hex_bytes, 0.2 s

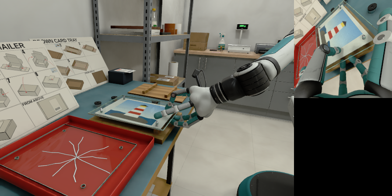R 91 260 567, -74 57 35, 52 82 -24, 31, tips 0 -22 146, 111 -36 131, 14 20 147, -14 19 147, -110 -36 131. Base. Camera 315, 1 34 94, 100 -3 0

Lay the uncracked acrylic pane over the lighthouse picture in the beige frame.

800800800800800800D0A80080080080C7F27EF7FF7F180080C7F57FE7F47F97F4800800800
